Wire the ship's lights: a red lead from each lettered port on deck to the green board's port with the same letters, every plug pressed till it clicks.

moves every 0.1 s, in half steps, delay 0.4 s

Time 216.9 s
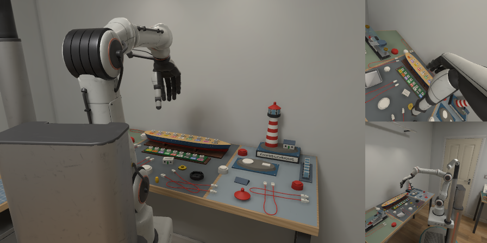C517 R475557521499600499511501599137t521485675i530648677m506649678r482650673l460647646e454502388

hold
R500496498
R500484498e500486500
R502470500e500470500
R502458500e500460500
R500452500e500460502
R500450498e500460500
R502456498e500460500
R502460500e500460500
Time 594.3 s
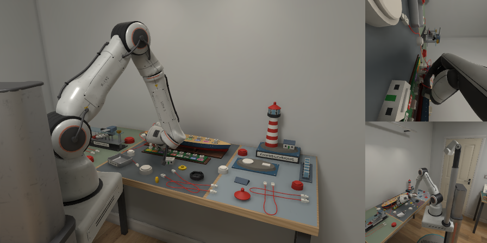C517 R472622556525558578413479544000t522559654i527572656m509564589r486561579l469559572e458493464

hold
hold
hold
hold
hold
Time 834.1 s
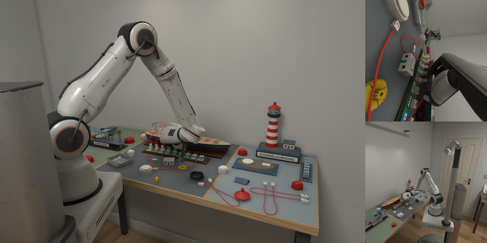C517 R488623548520567571411482542000t524552654i526580657m510564589r486561580l468559573e464494458

Rm500501499
Rm500501498r500501498
Rl500501499
R498504498
R498508498
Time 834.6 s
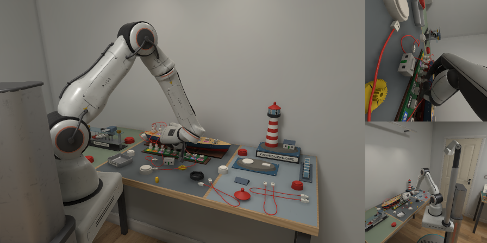C517 R488623548520567571411482542000t524554653i526580656m509563591r486561581l469558574e464494458

R498510498500500502500
R498512498
R498514500500500502500
R498516500500500502500
R498518500500500502500
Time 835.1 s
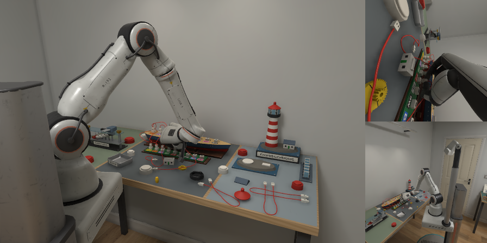C517 R488623548520567571411482542000t523554653i527580656m509564589r486561580l468560572e464494458

hold
hold
hold
R498516500500500500500
R498516498502500502500
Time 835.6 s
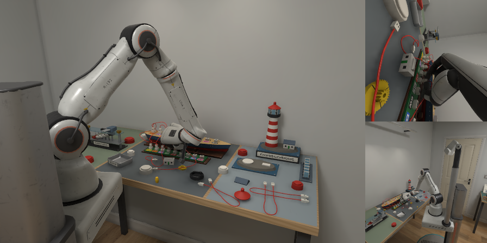C517 R488624548517567572412478542000t522554653i527580656m509564589r486561580l468560572e466495459

R498518498502502504500
R498518500502502504500
R498518500502500502500
R496518500
R496518500500500500500
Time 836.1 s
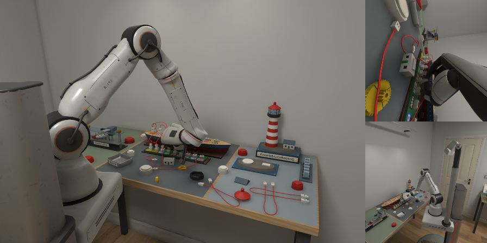C517 R488624548516567573412476541000t522554653i527580656m509564589r486561580l468560572e467496459

hold
hold
R498510500t506521489i504478487m500500501l501499501
R498502500t505510495i502488493m500498507r500498505l501498505
Rt503498500i499501499m500497511r500495508l501497509
R498502500t503493502i499506501m500499508r500498507l501497509
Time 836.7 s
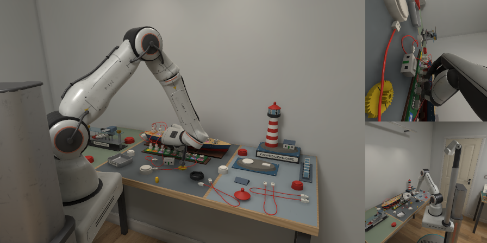C517 R488624548515566574413473541000t521554653i527580656m509564589r486561580l468560572e468498459

Rt503493502i499507501m500500504r500499503
R498500500500500498500t502494502i499506501m500500503r500500503l501499503
R496492498495500492500t500498500m500500503r500500503l501500502
R492484499491502485500t499501500i499503501m500500503r500500503
R492480501490504481500m500500503r500500503
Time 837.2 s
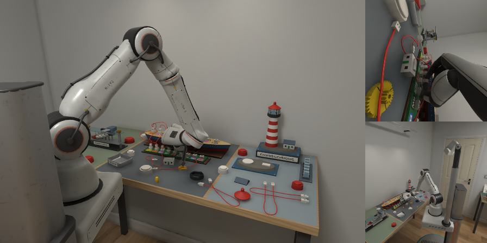C517 R488624548515566573413474542002t524549654i526584656m509561599r486558588l469556582e468497459

R494480498490502481500i500500501m500501503r500500503
R496486498493500488500i500498500m500501502
R498494498498500496500
hold
hold
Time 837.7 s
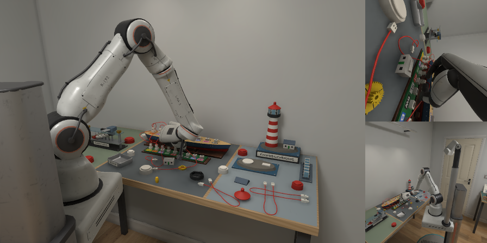C517 R487622548524568569411486544007t524547655i525589657m509561604r486557592l470555584e462492457

R502498500t500502500i500496500
R506498500t500504500i501494500
Rt500504500i501494500
R500500498t500504499i501494499
Rt500503500i501494500
Rt500503500i501495500
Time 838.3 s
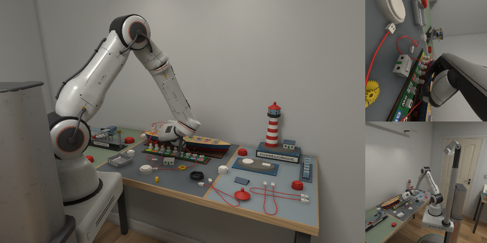C517 R487621548526569568411490544006t524548655i525586657m509562605r486557594l470556584e459489456

R498502498t500503500i500499500
R498504498t500503498i500495498r500500499
R496506498t502511494i502488493m500500496r500500496l500501497
R494506498t503517491i504482490l501500496
R496508498t503519490i504481489m500500495r500500496l501501496
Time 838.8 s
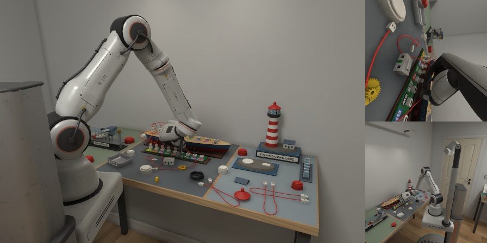C517 R488621548526569568411490544000t524553655i527578658m509562605r486557594l470556584e459489456

R498510498m500500495r500500496l501501496
R498512498r499500496
R498514496m500500496r499501496l500501497
Rm500500496r500501496l500501497
hold
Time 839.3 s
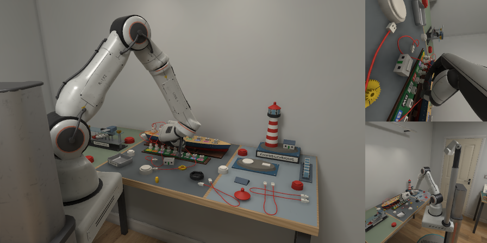C517 R487621548526569568411490544000t523553655i526577657m509562601r486557590l470556581e459490457

Rm500500496r500501496l500501497
hold
Rm500501496r499501497l500501498
R498514498
R496514498m500501498r499502499
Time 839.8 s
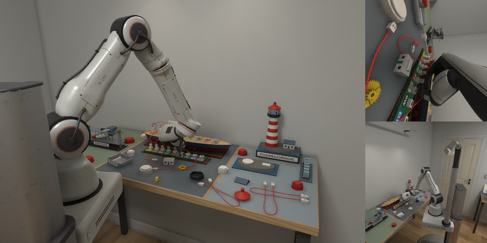C517 R487621548526569568411490544000t523553655i526578657m509562594r486558583l470558575e460490457

R496516498
R496520498
R496522498
R494524496
R494524496
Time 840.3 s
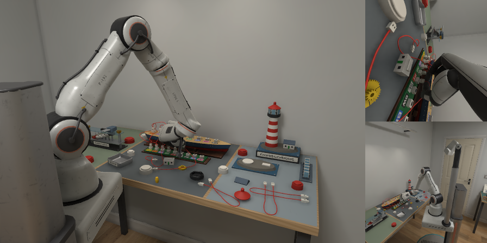C517 R487621548526569568411490544000t522553655i526577657m509564589r486559580l469559573e460490457

hold
hold
hold
hold
R490522497
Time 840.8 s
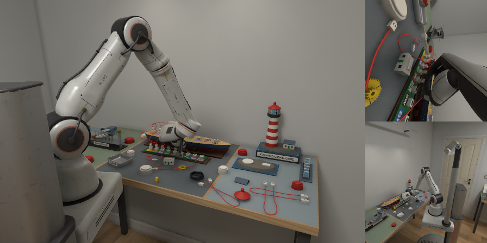C517 R488622548526569568411490545000t523553655i526577656m509564589r485560580l469559573e460490457

R490524499
hold
R490526497
hold
R490526497
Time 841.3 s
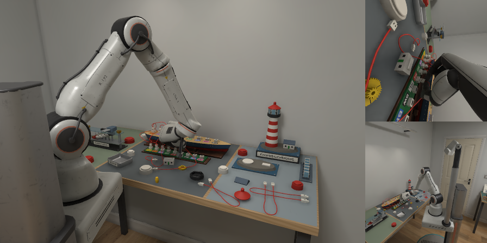C517 R488622548526569568411490545000t523553655i526576656m509564589r485560580l469559573e460490457

hold
hold
hold
hold
hold
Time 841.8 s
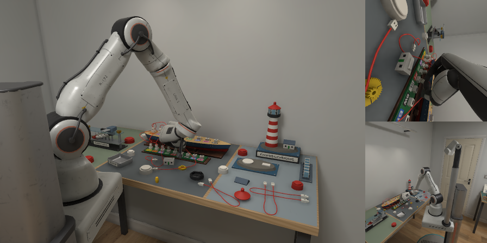C517 R488623549527569568411490545000t521556652i527573655m509564589r485560580l469559573e460491458

hold
R492512497t506513494i503487492m500500501r500501500
R494502496t504506498i501495496m500501504r500499502l501498503
R494502498t503496501i499507500m500496509r500497509l501498504
Rt502491503i498513502m499498513r500497512l501498506
Rt503490503i498513502m499499510
Rt504493502m499501506r500500506l500499502
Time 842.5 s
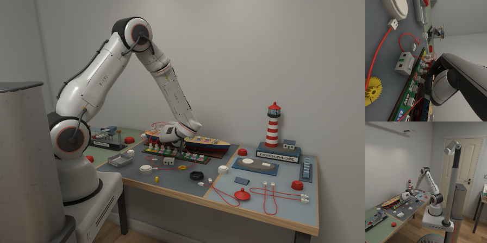C517 R488622549526569568411490544000t522557652i527573655m510564589r485561580l469559573e460491458

R496500496i499505501m500500503l500500502
R494496494t502498501m500500502r500500501l500500502
R494492494l501500502
R496492496t501501500l501500502
R498494498t499503499i500499499l501500502
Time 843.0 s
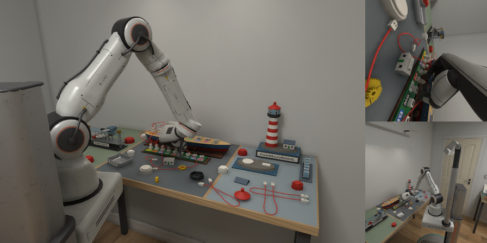C517 R488623549526569568411490544008t524545655i525586656m509562604r486557593l469556580e460491458

Ri500498499l500500502
Rl500499502
Rt499502499
Ri500499500
hold
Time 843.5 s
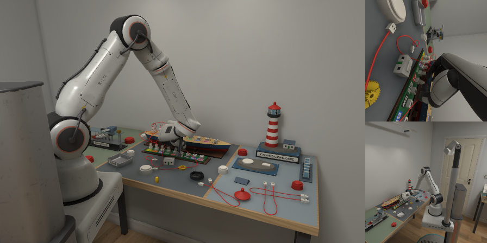C517 R487621548526569568411490544008t525545655i525588657m509561605r486557594l470556583e459489457

Rt500501500l501500500
Rt500499500i500497500
R504498498i500495500
R508498499
R506498500i501495500
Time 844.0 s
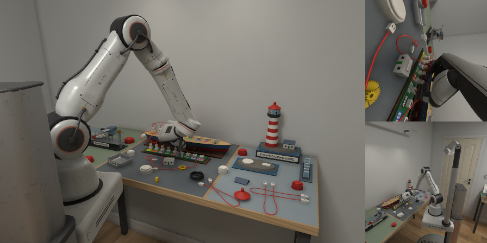C517 R487621548526569568411490544006t524547654i525587657m509561605r486557594l469555584e459489457

Ri501495500
Ri501495500
Ri500495500
R498502498i500495500
R496504498i500494499
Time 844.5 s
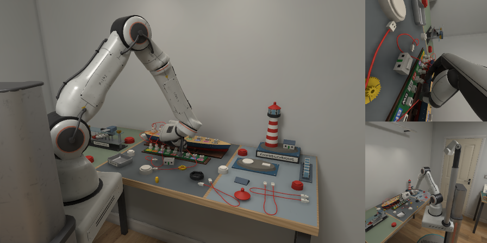C517 R488621548526569568411490544004t524546654i526582657m509561605r486557594l470556584e460490457

R492504499i501494499
R492504497t500503500i500498499
R494504496t501511497i501493496m500501498r500500498l500500498
R496506498t503518493i503487491m500500495r500500496l501500496
R498506498t504522490i504482488r500500496
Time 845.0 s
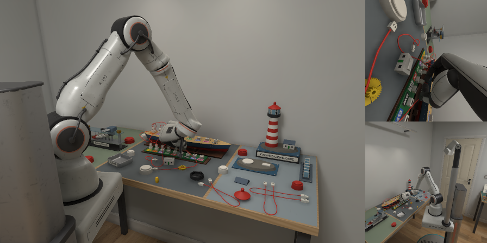C517 R488622548526569568411490544000t524546654i527574657m509561605r486557594l470556584e460490457

R500508498m500500495r500500496l501501496
Rm500500496r500500496l501501496
R500508500500500498500m500500496r500501496
Rm500500496r500501496l500501497
Rm500500496r500501496l500501497
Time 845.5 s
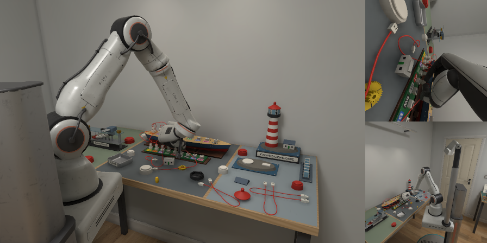C517 R487622548526569568411490544000t522548655i527574657m509562600r486557590l470556581e460490457

R500508498m500500496r500501496l500501497
R494508496m500500496r499501497l500501497
R488508497
R488512497t505521490m500502498r499502498l500501499
R492514499
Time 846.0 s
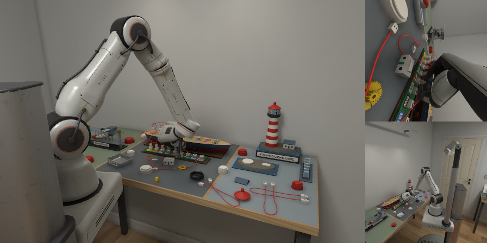C517 R487622548526569568411491544000t522548655i527574657m509562594r486558583l470558575e459490457

R494518498500500502500
R494520500m500501499r500502499
hold
hold
hold
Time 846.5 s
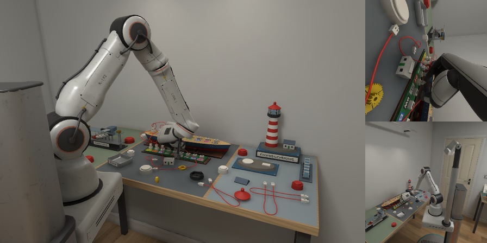C517 R486622547527568568411491544000t521548655i527574657m509564590r485560580l469559572e459490457

hold
R492516501
R492516499
hold
R492518499
R492520499
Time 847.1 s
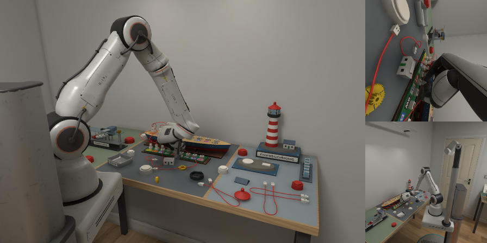C517 R486623547527568568411491544000t520548654i527574657m509565589r486561580l469559572e460490457

hold
R490522499
hold
R492520501
hold
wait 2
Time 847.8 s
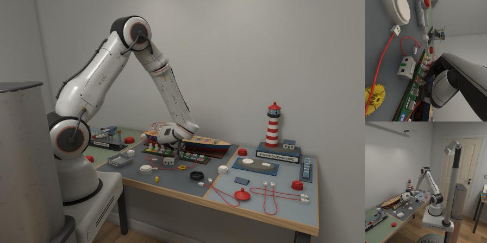C517 R486623547527568568411491544000t519548654i527574657m509565589r486561580l469559572e460490457

hold
R492520499
R492522499
R492524499
hold
hold
R494524500
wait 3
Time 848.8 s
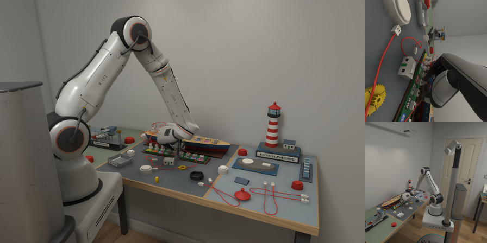C517 R486623547527568568411491544000t518548654i526574657m509565589r486561580l469559572e460490457

hold
hold
hold
R492522499
R492524499
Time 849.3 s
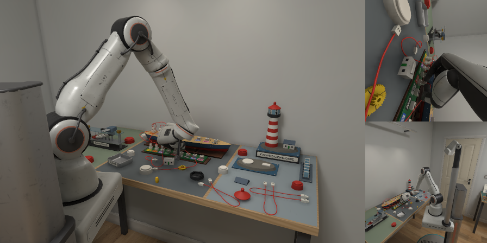C517 R486624547527568568411491544000t518548654i526574657m509565589r486561580l469559572e460490457

hold
R492526499
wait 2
R494514498t508519492i503484489m500499501r500500501l500500501
R496504498t507511496i501495494m500497505r500497504l502497503
R496502498t506502499i499507498m499500511r500499507l502497508
Rt505499501i498512500m499499514r500498507l501497510
Rt506498501i498512502r500499505
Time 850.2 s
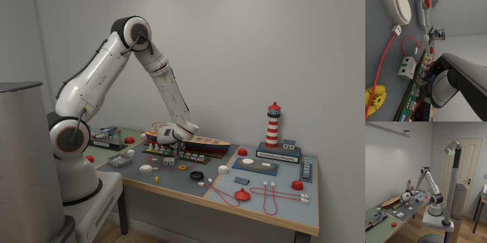C517 R486624547527568568411491544000t518548654i527574657m509565589r486561580l469559572e460490457

Rt505499501i499506501m500499505r500500503l500500504
R500498502t504500500i499503501m500500502r500500503
R502494504r500500503
R504490506t501502499i499502501
R506488504r500499502
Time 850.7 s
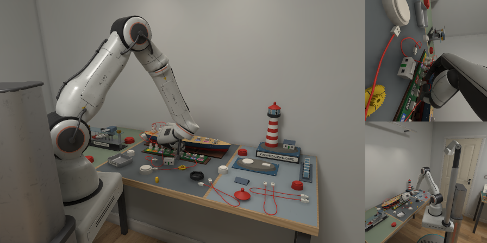C517 R486623547526569568411490544007t523546655i525585656m509562604r486558589l470555583e460490457

R504492502t500501500r500499502
Rt498500500i500499500
hold
hold
Ri500499500
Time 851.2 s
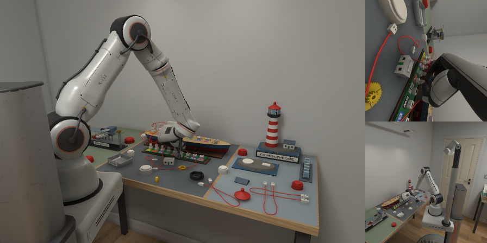C517 R487622548526569568411490544006t526547654i525587657m509562605r486557593l470556584e459490457

Rt500504500i501495500
hold
Rt500504500i501494499
Rt500503500i500494499
Rt500498500i500495500
Ri500495500
Ri501495500
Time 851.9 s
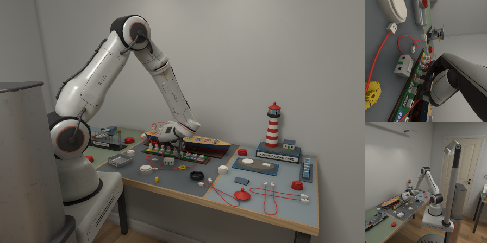C517 R487622548526569568411490544000t525550654i526582657m509562605r486557594l470556584e459490457

Ri501495499
Rt500506499i500496498m500500499r500500499
Ri500497498m500500497r500500497l501500498
Rt501507498m500500496r500500496l501500496
Ri501495497m500500495r500500496
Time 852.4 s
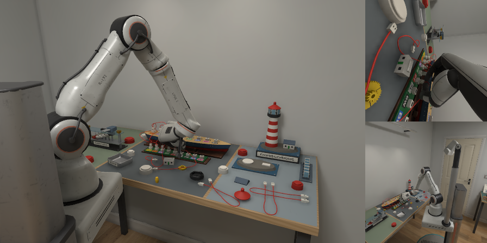C517 R487622548526569568411490544000t524549655i527576657m509562605r486557594l470556584e459490457

Rt501507497i501494497m500500495r500500496l500501496
Rt501508497i501493496m500500496r500500496l500501497
R498502500m500500496r500501496l500501497
R498504500t501509496m500500496r500501497l500501497
R500508498t502510496i502492495m500500496r500501497l500501497
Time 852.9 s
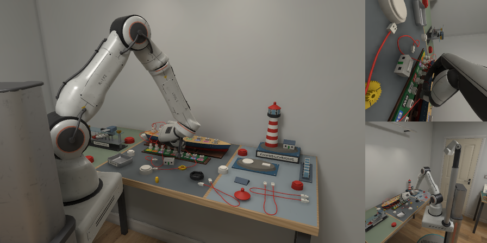C517 R487621548526569568411490544000t524550655i526576657m509562600r486557589l470556580e459489457

R500512498i502491495m500501497r499501498l500501498
R500514498t502511495r499502498
R500516498i502490495
R500514498t503512495i502489494m500500501r500501500
Rl501500501
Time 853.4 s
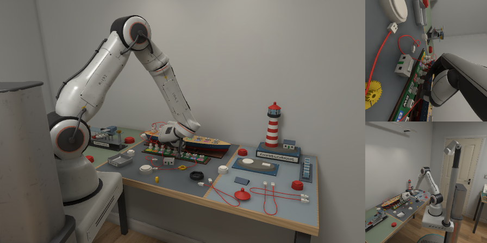C517 R487622548526568568411490544000t523551655i526576657m509562593r486558583l469558575e460490457

R498512498t504512495i502487493r500500501
Rt504513495
Rt505514494
R496510500i503486492r500500499
R494510500
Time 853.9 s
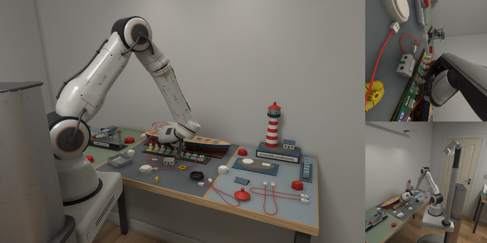C517 R487623548526568568411490544000t521551654i526577657m509563593r486559583l469558575e460491457

R492514499t505515493i503485491m500500499r500501499l500500499
R492518499
R494520498t506517493i503484491r500501499
R494520500
R494522500t506518492i503483490m500501499r499500498l501500499
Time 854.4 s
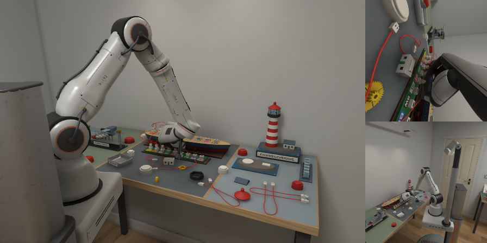C517 R487623548526568568411490544000t521551655i527576657m509563593r486559583l469558575e460490457

hold
Rt507519491i504482489m500501498r500501498l500501499
R494524498
hold
Rt507520491i504481489m500500499l500500499
R494514500t506517492i503484490m500499501r500500501l501499500
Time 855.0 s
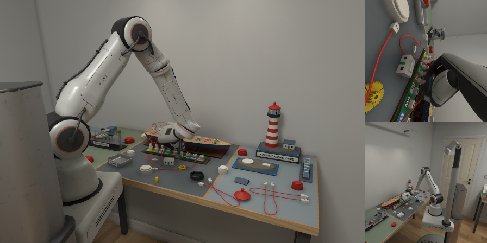C517 R487623548526568568411490544000t521551655i528576657m509564591r485560581l469558574e460491458

R496504500t505508496i501495495m500498507r499500504l500500503
R496502500t504499499i499506499m500497511r500497507l502496507
R496502498t503496500i498510500m499500509r500497511l501498506
Ri498510501m500500503
Rt503496501i498509501m500500503r500498504l500500502
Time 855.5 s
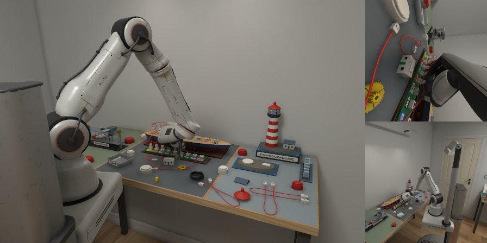C517 R487623548526569568411490544000t520551654i527576657m509564590r486561580l469559573e460491458

R498500500m500500503r500500502l500500502
R500496500t500499500i499504501l500500502
R500494500t499501500i499503502m500500503r500500501l501500502
R502492500l501500502
R500492498i499500501l501500502
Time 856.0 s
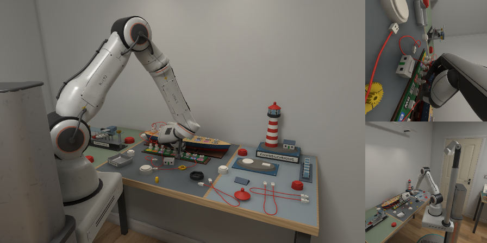C517 R487623548526569568411490544006t525547655i525586656m509562601r486557592l469556580e460490457

Ri500499500l500499502
Ri501497499
Ri501497499
Rt500499500i500498499
R500498500498500494500t500504500i500495500
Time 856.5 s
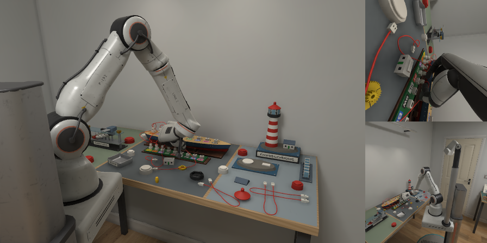C517 R487622548526569568411490544008t525547655i524590658m509561605r486557594l470556584e459490457

R498498500495500488500
R496498498495500488500i501495500
R496500498t500503500i501494500
Rt500498500i501494500
Ri501494500
